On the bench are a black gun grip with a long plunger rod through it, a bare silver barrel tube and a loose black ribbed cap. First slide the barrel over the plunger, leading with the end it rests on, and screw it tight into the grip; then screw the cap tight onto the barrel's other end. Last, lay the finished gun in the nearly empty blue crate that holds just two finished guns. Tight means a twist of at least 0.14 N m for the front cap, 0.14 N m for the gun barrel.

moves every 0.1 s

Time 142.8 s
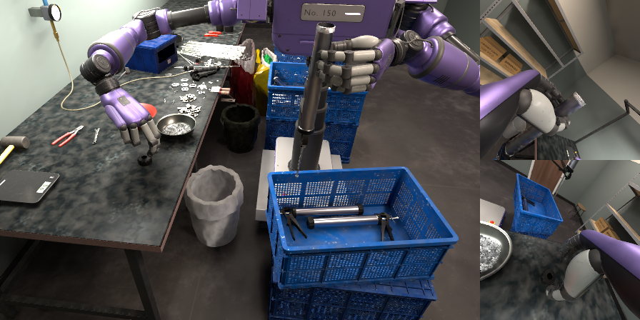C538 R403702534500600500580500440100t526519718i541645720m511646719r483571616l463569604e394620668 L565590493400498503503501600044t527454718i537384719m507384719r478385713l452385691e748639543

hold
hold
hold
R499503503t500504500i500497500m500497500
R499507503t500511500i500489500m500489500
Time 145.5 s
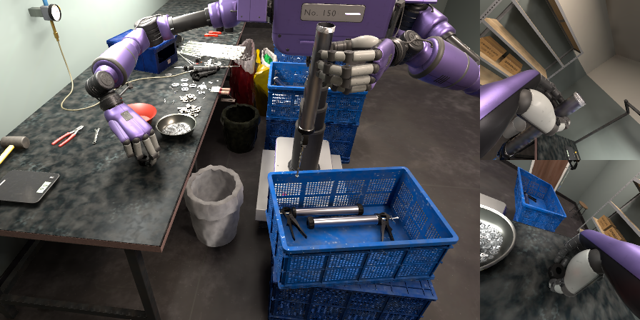C538 R403718535500600500580500440054t526540718i542620720m511622719r483570615l463569603e396627667 L565590493400498503503501600044t527454718i537384719m507384719r478385713l452385691e748639543

Rt503528493i498486496m499488496r500500495
Rt503529493i498484496m500486496r499500495l501501496
Rr499500495l501501496
Rt502528493r500501495l501501496
Rr500501495l500501496
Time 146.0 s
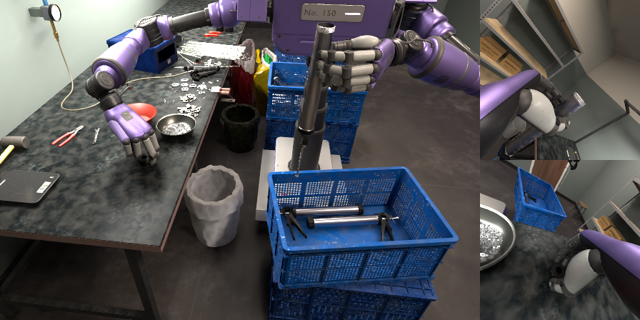C538 R403718535500600500580500440052t526542717i542619719m511621719r483570606l463570596e396627667 L565590493400498503503501600044t527454718i537384719m507384719r478385713l452385691e748639543

hold
R500495503r499501495l500501496 L503499505
R500489503 L508500508500501500500
R500478503499499500500r500502496l500501496 L515501513501501499500
R500467503499498500500e501501488 L521503516501502498500e524490511
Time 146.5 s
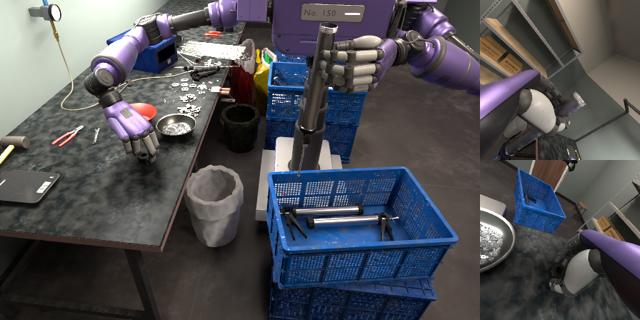C538 R403714535500600500581500441052t526542717i542619719m511621719r483572600l462572591e395625668 L568591495400499503503500600044t526454718i537384719m507384719r478384713l452385691e752639545

R499457504500496501500r500502498l500501498 L523504519501503498500e529487514
R499451503500493500500t503529493r499503499 L524505520501503498500e530487515
R499449503500492500500 L521509518501503498500e527491515
R499448503501491500500 L516514515501503498500e522496515
R499447503501491500500 L510520510500503499500e514505513
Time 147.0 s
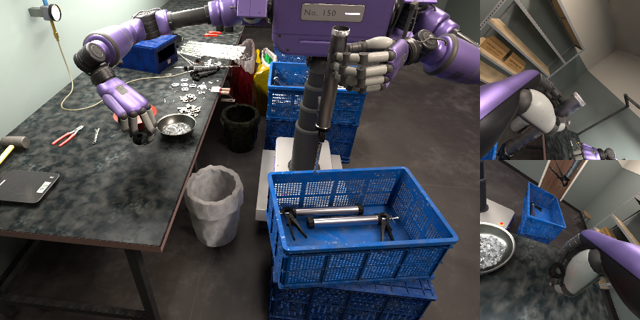C538 R403687535499600498588500452052t526542717i542619719m511621719r482575598l461573589e394619665 L581596504400502506506499600044t527454718i537384719m507384719r478385713l452385691e767636554

R500447503501491499500 L505528505e507513511
R501449502502491499500 L501533502
R501449501502491500500 L499533501501502500500
R510454500502490500500 L500533502
R521461499502488501500 L501533502
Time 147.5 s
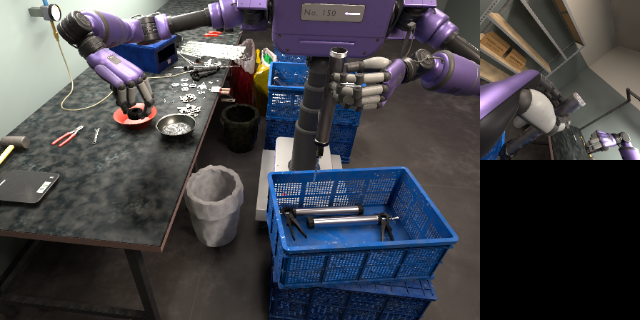C538 R404659535501600498595499469052t526542717i542619719m511621719r482575598l461573589e396622651 L582614505401503510510500600044t527454718i537384719m507384719r478385713l452385691e770646561

R535471496502487501500e511501452 L500533502501500500500e497520509
R545478494501486501500e511498455 L499533501t504471492i499516496e497518508
R549481493501485501500e512497455 L500533502501501500500
R551482493500485500500e512495456 L500533502
R551481493500485499500e514495456 L501532501
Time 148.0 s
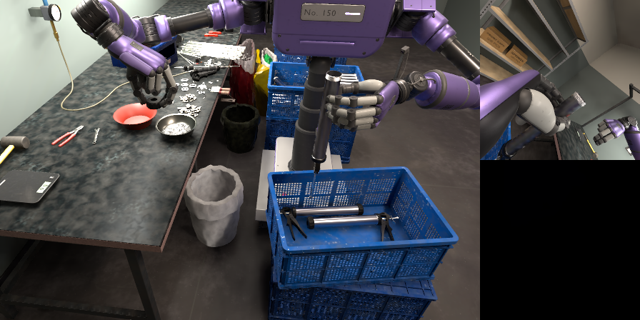C538 R427647531498600500600502497052t526542717i542619719m511621719r482575598l461573589e399618635 L582633505401503511511500599044t526454717i536384720m507384719r478385713l452385691e770658568

R551480493500485498500e514489458 L500532502
R551480493500486498500e514484459 L500532502501500500500
R552481492499486498500e516485458 L500533501
R552482492499486498500e518483457 L501528501
R551481493500485498500e520481458 L500521502
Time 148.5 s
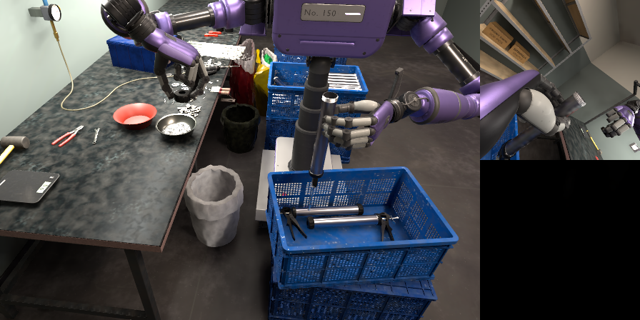C538 R455637526498600500597502526052t526542717i542619719m511621719r482575598l461573589e405609618 L582652505401502512512500599044t526454717i536384720m507384719r478385713l452385691e768670577

R551480493499485498500e522478457 L500512503
R551481493499486498500e524476457 L500505501
R551481493500486498500e527478457 L500499501501500499500
R551481493499486498500e530479456
R551481493499486499500e533481457
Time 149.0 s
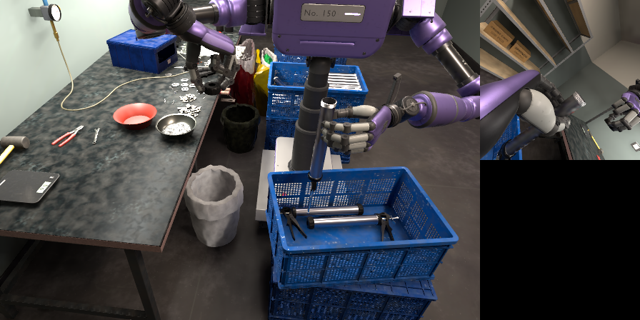C538 R482627521499600500585501552052t526542717i542619719m511621719r482575598l461573589e415595599 L581656505401503512512499599044t526454717i536384720m507384719r478385713l452385691e768672578

R551481493499485499500e536477457
R551481493499485499500e540475458
R551483493499486499500e542480459
R551482493499486499500e545476461
R550481494499486499500e548478462 L500498502
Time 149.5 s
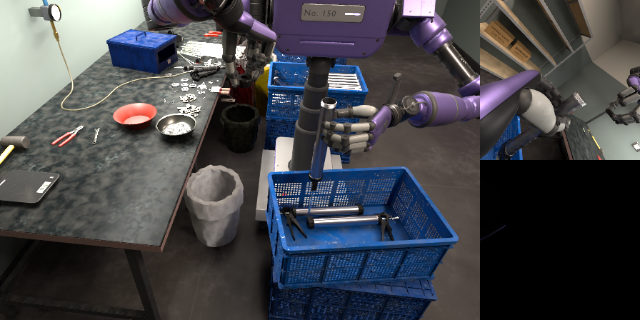C538 R510618516499600501566500575052t526542717i542619719m511621719r482575598l461573589e434580580 L582655505401503512512499599044t526454717i536384720m507384719r478384713l452385691e768671578

R550482494499486499500e552482462
R551486494499486500500e553477468
R551491494498485500500e555471472
R552495496498484500500e557473475
R553501497498484500500t504529493e560475477
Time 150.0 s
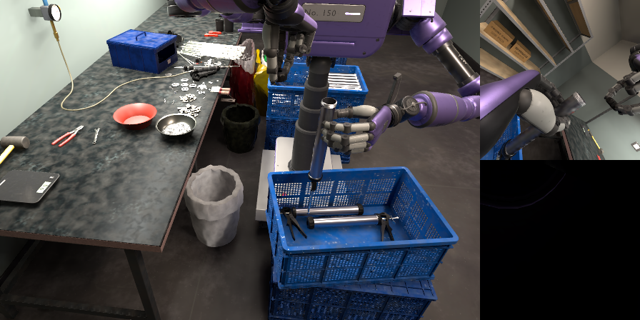C538 R538611511500600502541498591052t526542717i542619719m511621719r482575598l461573589e460565565 L582655505401503512512499599044t526454717i536384720m507384719r478384713l452385691e768671578

R553506496497484500500e562476480
R553507496497484500500e565476484
R552506497497484499500e569476486
R550505497497484499500e571476492
R547505497497485500500e573477497
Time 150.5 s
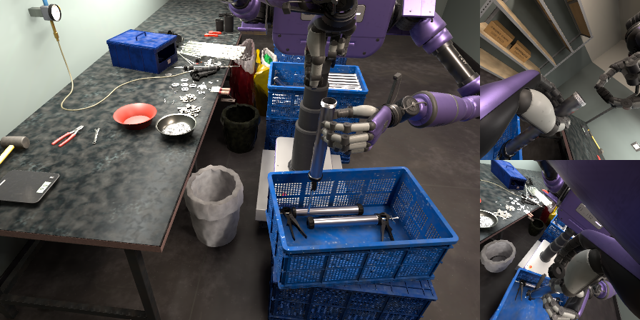C538 R567615508500600503510497599052t526542717i542619719m511620719r482575598l461573589e493549559 L582655505401503512512499599044t526454717i536384720m507384719r478384713l452385691e768671578

R540504498496487500500e566482499
R531502499496490500500e554487502
R517501500496495499500e536494501
R506500501497498499500e518502499
hold
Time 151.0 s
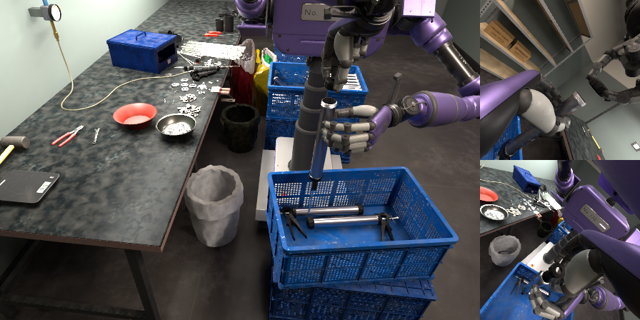C538 R581616506499600501494499600052t526542717i542619719m511620719r482575598l461573589e515539561 L582656505401503512512499599044t526454717i536384720m507384719r478384713l452385691e768671578

hold
hold
hold
hold
hold
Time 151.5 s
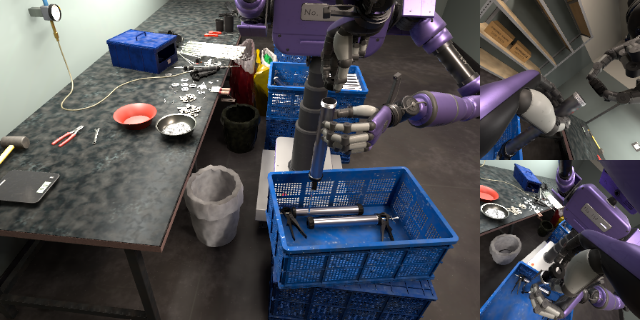C538 R581616506500600500494500600052t526542717i542619719m511620719r482575598l461573589e514538561 L582655505401503512512499599044t526454717i536384720m507384719r478384713l452385691e768671578

R499508504495500499500e495513492
R498517507491500499500e480512494
R497521509489500498500
R498518508490500497500
R499512505494500497500
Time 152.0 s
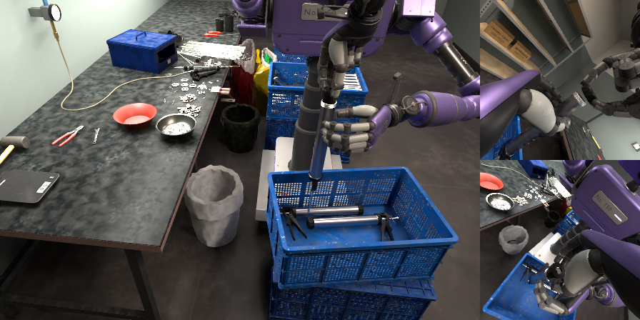C538 R580625508500599483494517598052t526542717i542619719m511620719r482575598l461573589e501536564 L582655505401503512512499599044t526454717i536384720m507384719r478384713l452385691e768671578

R499507502
R499504500
R500504501
R501503501e511513491
R501502500501500500500
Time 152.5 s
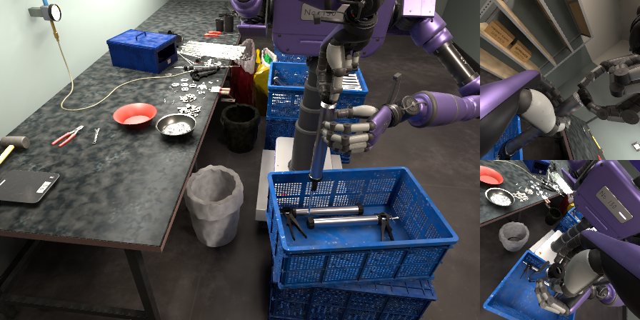C538 R580629507502598482495518598052t526542717i542619719m511620719r482575598l461573589e499537564 L582656505401503512512499599044t526454717i536384720m507384719r478384713l452385691e768671578

R501502499502500500500
R500502497504500500500
R500502496508500500500
R501502495510500501500
R501504495510500501500
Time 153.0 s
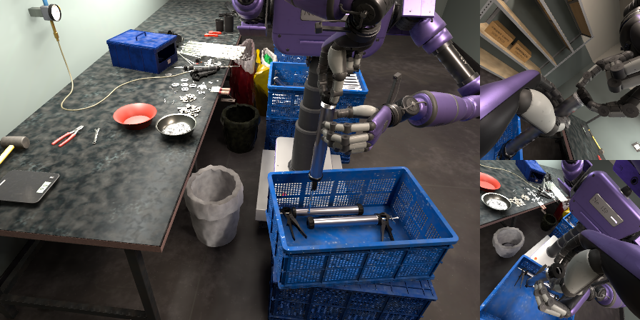C538 R580628506502600495494505600052t527542717i542619719m511620719r482575598l461573589e506544559 L582656505401503511511499599044t526454717i536384720m507384719r478384713l452385691e768671578

R501504497508500501500e530529484
R500503500504500501500
R501503502
hold
hold
